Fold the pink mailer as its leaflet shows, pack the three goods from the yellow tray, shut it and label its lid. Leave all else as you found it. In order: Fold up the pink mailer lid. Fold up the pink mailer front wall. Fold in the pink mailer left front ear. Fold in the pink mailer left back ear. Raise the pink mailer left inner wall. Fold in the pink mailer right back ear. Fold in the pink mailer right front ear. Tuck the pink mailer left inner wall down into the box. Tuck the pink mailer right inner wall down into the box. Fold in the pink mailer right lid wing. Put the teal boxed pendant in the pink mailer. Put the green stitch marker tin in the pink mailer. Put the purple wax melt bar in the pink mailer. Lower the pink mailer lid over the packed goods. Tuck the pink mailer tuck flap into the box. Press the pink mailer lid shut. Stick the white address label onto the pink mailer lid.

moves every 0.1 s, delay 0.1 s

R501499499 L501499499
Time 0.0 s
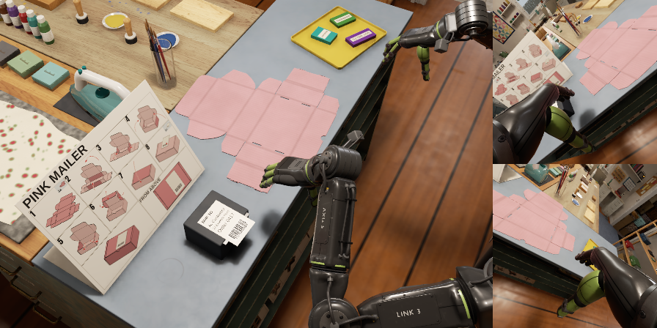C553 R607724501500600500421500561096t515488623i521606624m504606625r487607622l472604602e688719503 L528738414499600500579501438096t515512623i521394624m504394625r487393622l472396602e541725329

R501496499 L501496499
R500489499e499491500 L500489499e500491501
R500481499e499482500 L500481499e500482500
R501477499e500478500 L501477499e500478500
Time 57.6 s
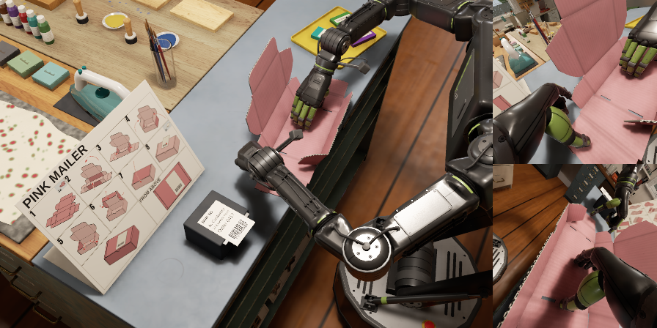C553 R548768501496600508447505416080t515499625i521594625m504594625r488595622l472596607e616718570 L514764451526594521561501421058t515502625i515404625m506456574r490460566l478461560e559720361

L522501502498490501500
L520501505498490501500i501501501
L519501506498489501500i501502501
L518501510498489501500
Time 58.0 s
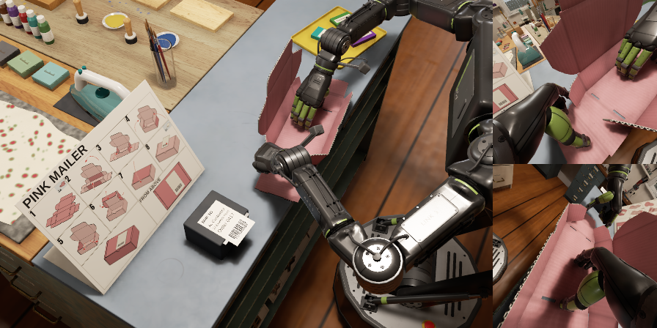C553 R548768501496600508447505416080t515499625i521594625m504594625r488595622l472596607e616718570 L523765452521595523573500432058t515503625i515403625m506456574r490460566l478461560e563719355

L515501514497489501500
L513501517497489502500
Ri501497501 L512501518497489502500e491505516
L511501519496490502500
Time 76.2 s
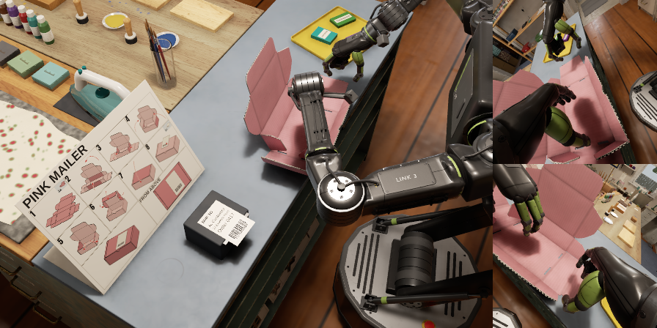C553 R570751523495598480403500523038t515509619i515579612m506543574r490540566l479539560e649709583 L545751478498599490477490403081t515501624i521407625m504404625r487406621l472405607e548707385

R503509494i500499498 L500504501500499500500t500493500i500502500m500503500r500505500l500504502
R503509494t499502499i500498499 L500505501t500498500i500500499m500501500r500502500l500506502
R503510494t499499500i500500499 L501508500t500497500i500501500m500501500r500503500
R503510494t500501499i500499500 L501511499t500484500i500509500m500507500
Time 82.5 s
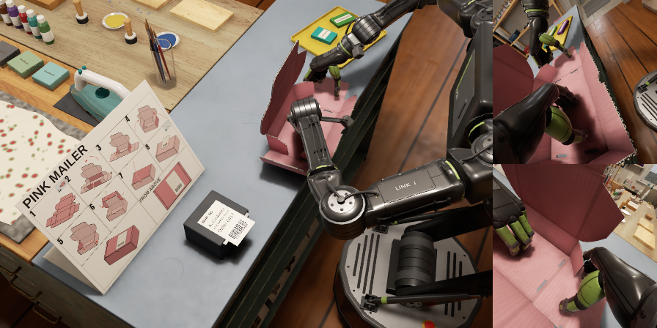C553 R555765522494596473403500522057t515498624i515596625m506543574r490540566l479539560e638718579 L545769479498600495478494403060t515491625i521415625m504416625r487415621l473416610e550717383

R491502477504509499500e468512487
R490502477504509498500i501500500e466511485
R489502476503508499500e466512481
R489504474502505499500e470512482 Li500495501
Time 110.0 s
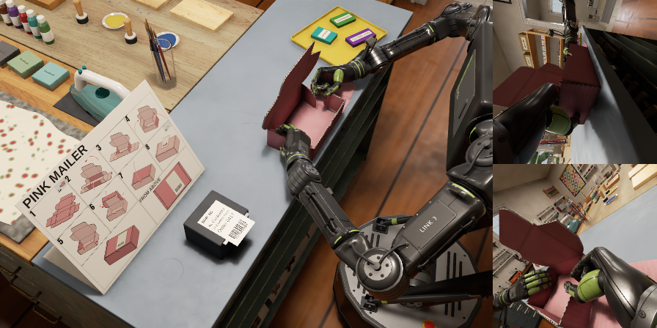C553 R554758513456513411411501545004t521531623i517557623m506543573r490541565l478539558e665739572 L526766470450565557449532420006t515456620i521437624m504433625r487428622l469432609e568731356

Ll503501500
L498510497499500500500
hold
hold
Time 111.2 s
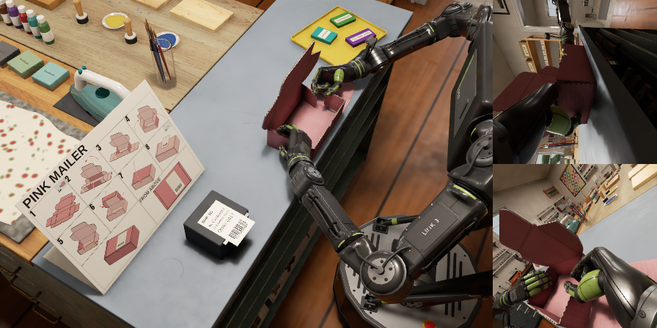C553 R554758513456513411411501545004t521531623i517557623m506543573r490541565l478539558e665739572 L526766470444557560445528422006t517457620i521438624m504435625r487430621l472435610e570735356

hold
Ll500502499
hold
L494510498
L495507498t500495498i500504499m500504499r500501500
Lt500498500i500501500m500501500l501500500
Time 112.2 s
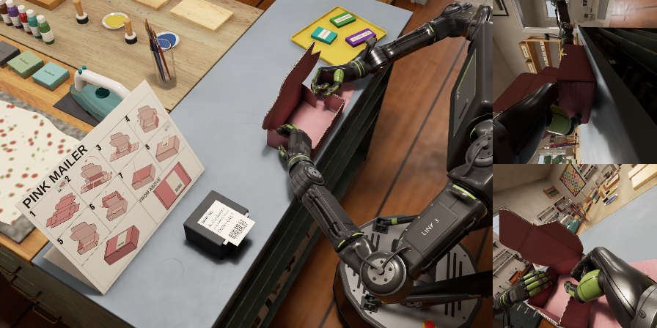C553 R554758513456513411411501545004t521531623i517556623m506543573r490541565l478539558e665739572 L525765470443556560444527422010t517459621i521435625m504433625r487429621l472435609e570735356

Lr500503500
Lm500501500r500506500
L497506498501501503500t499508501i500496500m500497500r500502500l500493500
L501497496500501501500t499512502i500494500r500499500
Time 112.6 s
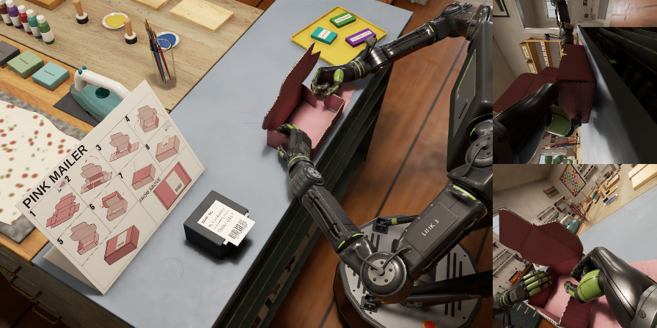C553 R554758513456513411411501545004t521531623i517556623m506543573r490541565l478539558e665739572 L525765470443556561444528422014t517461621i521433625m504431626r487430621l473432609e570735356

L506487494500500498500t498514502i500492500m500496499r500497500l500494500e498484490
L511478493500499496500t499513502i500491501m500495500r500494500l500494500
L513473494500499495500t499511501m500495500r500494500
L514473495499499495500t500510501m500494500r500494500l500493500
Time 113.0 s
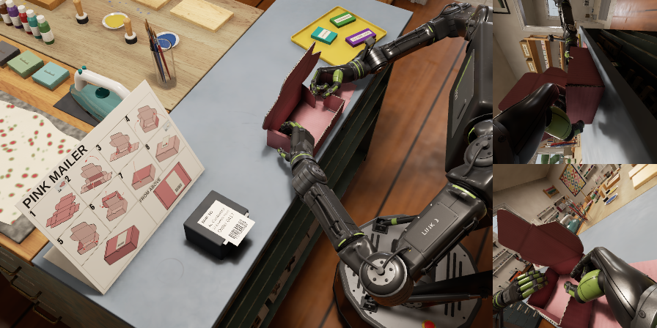C553 R553758513456513411411501545004t520531623i517556623m506543573r490541565l478539558e665739571 L528760468445559559446529421034t516475623i521424625m504427625r487426621l472425609e569728352

R501507502i498511502 L513475497498499495500t500507501i500499500m500495500r500496500
R500502501t495491501i498514502m500500501l501500501 L510481503494499493500t500507500i500498500m500495500r500496500
R499495499t495487501i498520502r500500501 L508489509489498492500l500497500
R498487499t495484501i498521502m500500501 L508493512486497492500
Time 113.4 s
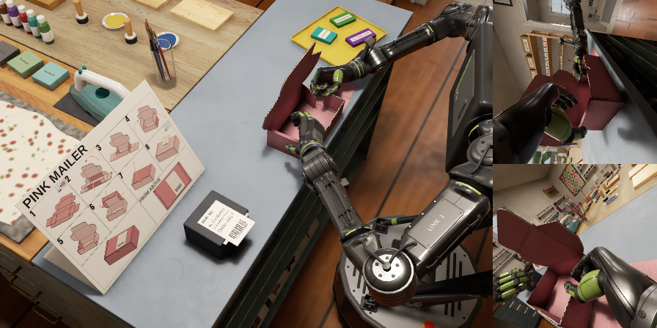C553 R553757513456514411411502545008t519529624i517560624m506543573r490541565l479539559e665739572 L534750467450568553450528418052t515486624i521420626m504420625r487419621l472418609e564714351

R500481502t497487500i499517501 L509494513486496492500m500499500
R505480509t499493500 L510495513487496492500
R511484517t500498500i500503500 L511496512487497492500
R519489526i500500501 L511498512486497492500
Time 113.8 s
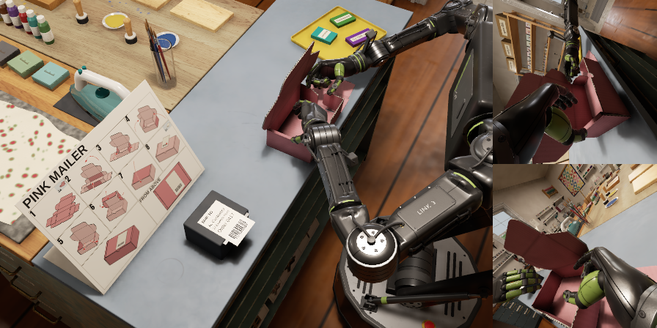C553 R553751514455514412411502546032t515514624i515580625m506543574r490541566l479539559e666736574 L537749472455581537457517411055t515488624i521419626m504418625r487418621l472416609e558710358

R524494531t500503500i500500501 L510499513486496492500e483487530
R518498522506496502500t500508500i500495500e509465511 L510501513486496492500e484486532
R508501511513492503500t500502500i500497499e495471510 L510503513487497492500
R503502507516490503500t500506500i500493499m500500499r500500499e491475509 L508505512488497492500
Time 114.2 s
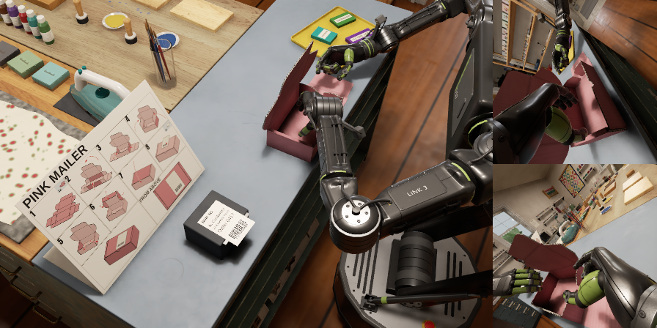C553 R562749526458519411409497542028t515518624i515578626m506543574r490541566l479539559e671718580 L542750477466593513464500407055t515488624i521419626m504418625r487418621l472416609e550704375

R503502506516490504500t500498500i499500500m500500501r499500500 L506505509490498493500
R504503506516490503500i500501500 L505504505493499496500
R505502505516490503500m500500501r500500501 L504501502496499498500
R505501505516490504500
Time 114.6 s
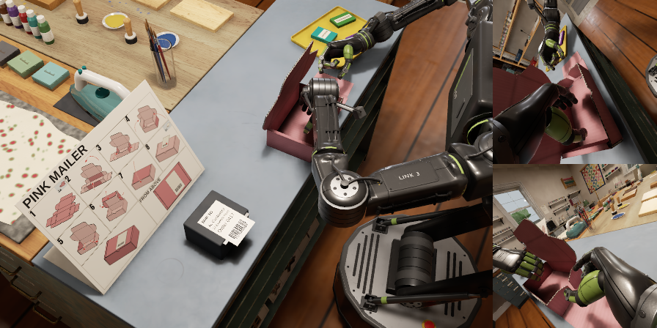C553 R563751529470539413405485526027t515518624i515576625m506543575r490541566l479539559e669710582 L545752481473596499466490406055t515488624i521419626m504418625r487418621l472416609e547702383

R504502505516490504500 L501499500
R504503505516490503500
R504503505517490503500
R504502505517490503500
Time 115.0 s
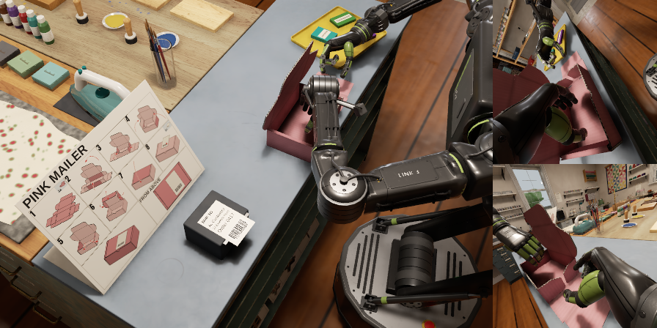C553 R565753532480558421403476507028t515517624i515577625m506543575r490541566l479539559e667708583 L545752481474596499467490406055t515488624i521419626m504418625r487418621l472416609e547702384

R504502504516490504500
R504502504516490504500
R504502504516490503500
R504502504516490503500
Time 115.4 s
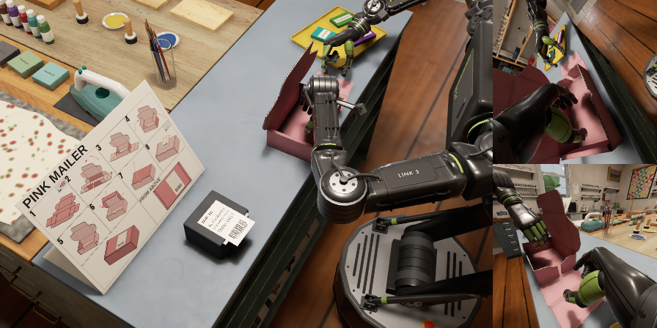C553 R567755535487575436405472486028t515517624i515577625m506543575r490541566l479539559e666706583 L545752481474596499466490406055t515488624i521419626m504418625r487418621l472416609e547702384

R504503503516490504500
R505503503516490504500
R505503504516490503500
R505502504516491503500
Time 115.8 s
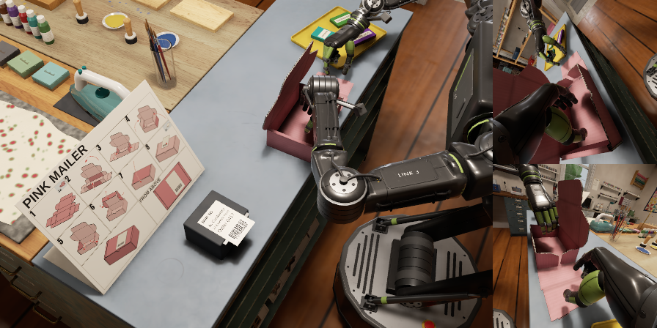C553 R569758537491587452409473468028t515517624i515577625m506543575r490541566l479539559e666706583 L545752481474596499466490406055t515488624i521419626m504418625r487418621l472416609e547702384

R505503503516491503500
R505503503516490504500
R505503503516490504500
R504502503515491503500
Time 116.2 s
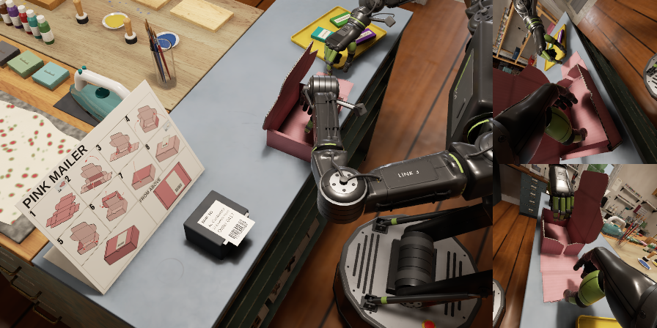C553 R571760541492597476418480447028t515517624i515577625m506543575r490541566l479539559e665705583 L545752481474596499466490406055t515488624i521419626m504418625r487418621l472416609e547702384

R504502503513492502500
R503501501508495502500
R502500500504497501500
hold
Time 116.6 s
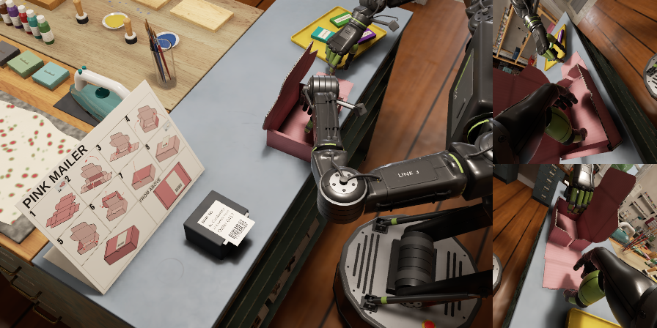C553 R572761543491599490423487437028t515517624i515577625m506543575r490541566l479539559e665705583 L545752481474596499466490406055t515488624i521419626m504418625r487418621l472416609e547702384

hold
R500499499501500500500
hold
hold
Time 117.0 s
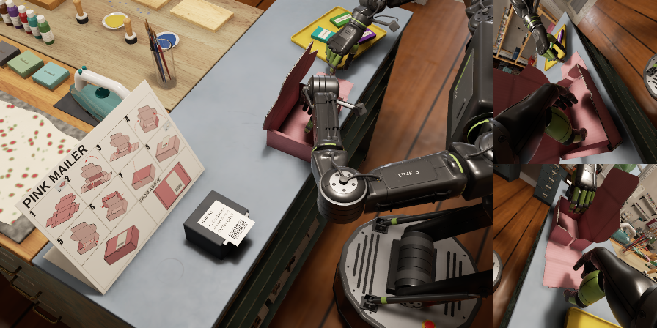C553 R572762543491599492424488436028t515517624i515577625m506543575r490541566l479539559e665705583 L545752481474596499466490406055t515488624i521419626m504418625r487418621l472416609e547702384

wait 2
R501499498 L501499497
hold
L501499497
hold
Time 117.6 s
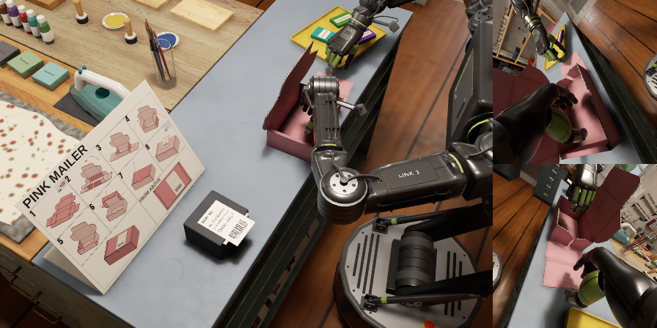C553 R572762543491599492424488436028t515517624i515577625m506543575r490541566l479539559e665705583 L545752481474596499467490406055t515488624i521419626m504418625r487418621l472416609e547702383

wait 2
Rt500499500i500501500
Rt500493501i500508501
Rt500484501i500517501
Rt500480501i500525499
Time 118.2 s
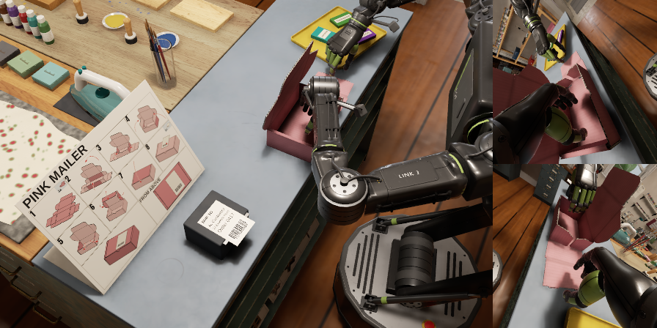C553 R572762543491599492424488436034t515513625i515582626m506543575r490541566l479539559e665705583 L545752480474596499467490406055t515488624i521419626m504418625r487418621l472416609e547702383

Rt500480499i500518499
Rt500485497i500512497
hold
hold
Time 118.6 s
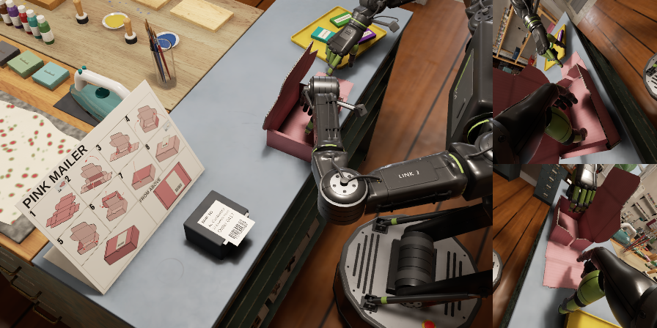C553 R572762543491599492424488436070t515489623i515605624m506543575r490541566l479539559e665705583 L545752480474596499466490406055t515488624i521419626m504418625r487418621l472416609e547702383

hold
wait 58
Rt500502501i500498501 L500501499t500498500i500501500m500501500r500501500l500502500
R500500498t500516501i500482499 L496512501499499497500t500496500i500502500r500502500
R500502498t500517499i500482498 L492523504498498495500t500491500i500504500m500502500r500505500l500504500
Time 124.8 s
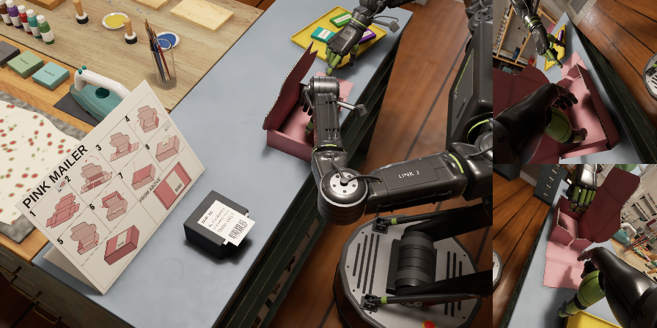C553 R572762543491599492424488436072t515488623i515606623m506543575r490541566l479539559e665705583 L545753480474596499466490406054t515488624i521419626m504418625r487418621l472416609e547702383

R499503499i500486495 L489528505498498494500t500497500i500501500m500501500r500504500
R499503500t500508493i501487484 L489527504498498494500t500491499i500505499m500504499
R500503499t501510487 L494523500499499494500t500498500i500503500m500501500
R500503498500499501500t501510485i500497492 L499519497499500495500t500492499i500506499m500502500
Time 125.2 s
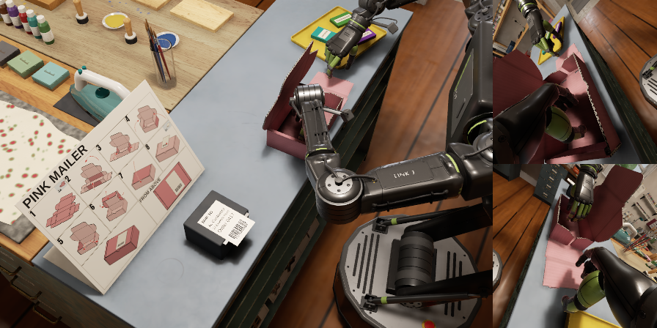C553 R572763543491599492424488436039t515507620i515580614m506543575r490541566l479539559e664706583 L541765483484599494468489406042t515480624i521423625m504421625r487422621l472420609e547710388

R500503498t500505491i500499497 L500517495499499496500t500505500i500499500
R500503499t499500499i500500499 L500517495498499496500m500502500
R499504499t499503501i501495497m500500498r500500498l500500499 L499516494496499493500t500506501i500496501m500501500e500505506
R497504499t500502499i500499500m500500499r500500499l499500500 L498515494494499490500i500495502
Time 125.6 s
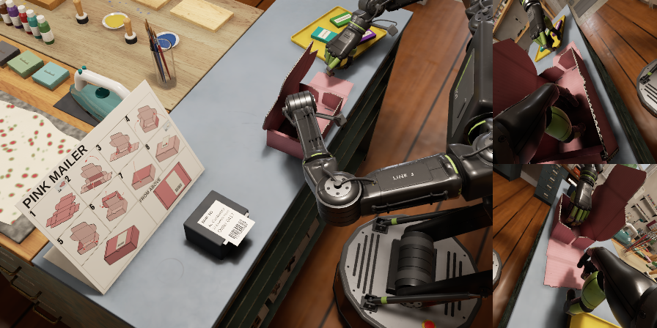C553 R572765543490599492425487435031t515514609i516577608m506543575r490541566l479539559e663707583 L541769483491599495468492405042t515482624i521427624m504423625r487422621l472420609e548713389

R497503500t501507497i501496499m500500498r500500498l500500499 L497514494492499488500i501494502
R498503500t500499500i500500501m500500501r500500501l500500501 L498513495492499487500i501493502m500501502
R499503499t501499499i500501500 L498512495492499488500i501492502
R499503499500499500500 L499512495492499489500m500502503
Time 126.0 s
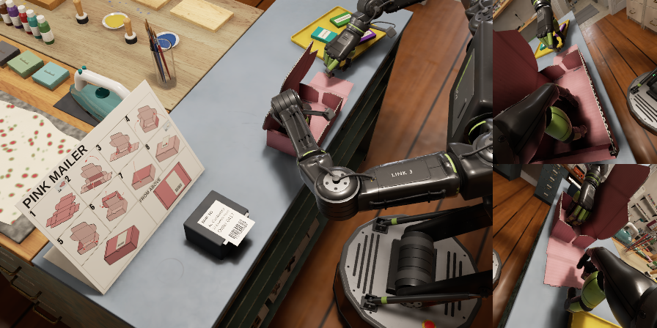C553 R571767543490599492425487435026t516518608i517575607m506543574r490541565l478539559e662708583 L540769483509599490468493405044t515483625i521425625m504423623r487423621l472420609e548714394

R498504499 L500512494493500492500i500496500m500501503
R498504499t500500499 Li500501499m500500503
R499503499 Li499503499r500498502
R499503499 Li500503499m500499503
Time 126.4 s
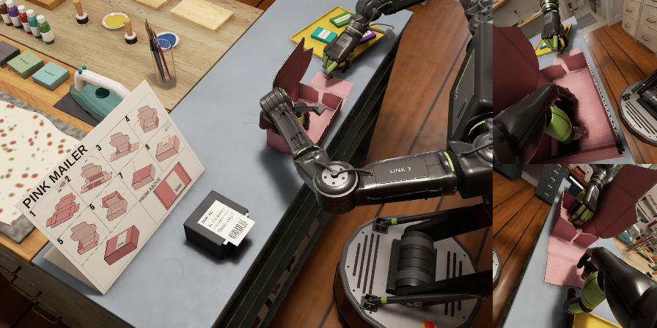C553 R570769543490599492425487435028t516517607i516576607m506543574r490541566l478539560e662709583 L540769483517598487468493406046t515483625i521420626m504424624r488424620l472420609e548715397

R499505498 Li500502500
R499508497 Lm500499503r500497502
R499509498
R499508498
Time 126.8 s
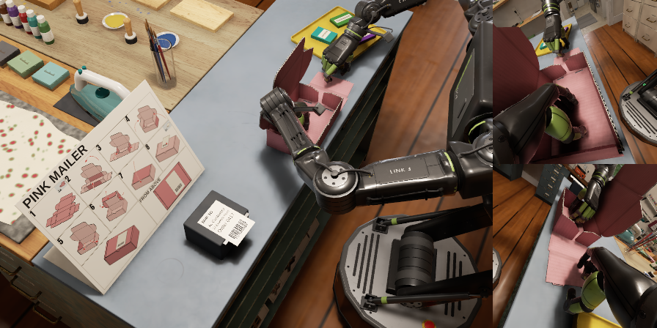C553 R570772542490599492425487435028t516517607i516576607m506543574r490541566l478539560e661710583 L540768483517598487468493405045t515483625i521423625m504424625r488424621l472420609e548715397

R499504498 Lm499498503r499496501
hold
Lr499496501
hold
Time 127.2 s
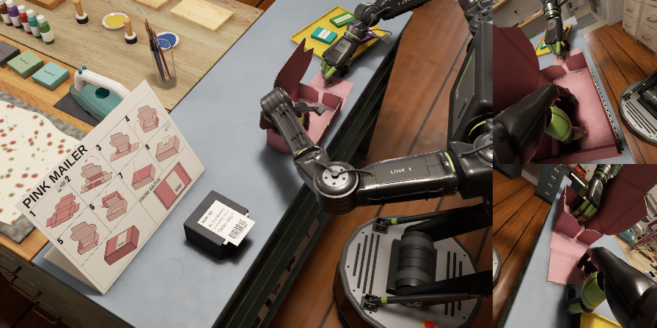C553 R570773542490599492425488435028t516517606i516576607m506543574r490541566l478539560e660710583 L540768483517598487468493405045t515483625i521423626m504423625r487423622l472420609e548715397

R499502497
R498502495 L502515493495500499500m500498503
R496501491 Lr500496501
R495501490
R495500490
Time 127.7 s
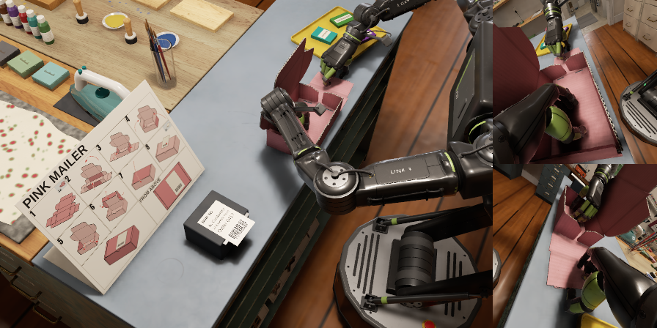C553 R569773540491599493425488435029t516516607i516576607m506543574r490541566l478539560e659711583 L540768483517598488468493405045t515483625i521423626m504423625r487423622l472420609e548715396

Lr500495501
hold
Lm500497503
Rt502503499
hold
R498498495t502504499
R498494496 Lr500494501
